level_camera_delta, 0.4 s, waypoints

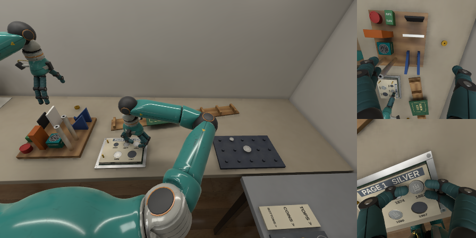R -163 627 479, 2 100 0, 97 -2 -24, 29, tips 0 -24 129, 12 23 131, -12 23 131. L -529 432 609, 0 100 0, -6 0 100, 126, tips 0 83 140, 12 -82 142, -12 -82 142. Base. Camera 651, 4 68 73, 100 -6 0

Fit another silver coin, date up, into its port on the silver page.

R504500499t500500500i500500500m500500500 L500500500500500500499t500500500i500500500m500500500 B500500500
